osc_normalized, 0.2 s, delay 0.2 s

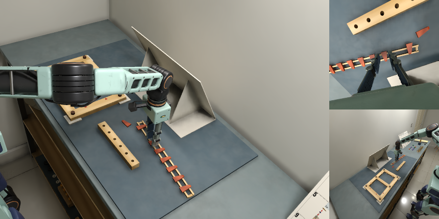R 563 -206 49, 0 0 -100, 13 99 0, 30. Base. Camera 11 -841 974, 50 54 -68, 79 -61 10

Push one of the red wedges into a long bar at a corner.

[0.001, 0.007, -0.043, -0.009, -0.010, -0.014, 0.56, 0.000, 0.000, 0.000]
